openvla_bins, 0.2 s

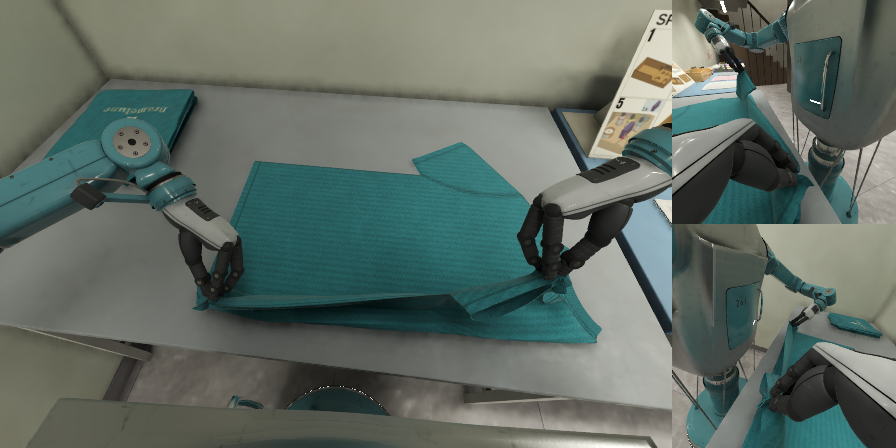R 261 53 339, -6 89 45, -98 -14 14, 0, tips 14 35 125, 22 48 125, 4 49 125. L -185 98 419, -8 96 28, -99 -10 7, 0, tips 12 -38 125, 22 -50 126, 4 -53 127. Base. Head 3 56. Camera 493, 0 -56 -83

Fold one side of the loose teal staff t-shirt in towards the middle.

127 136 116 120 126 127 0 128 128 128 128 128 128 128 128 128 127 131 123 128 128 128 0 128 128 128 128 128 128 128 128 128 128 128 128 128 128
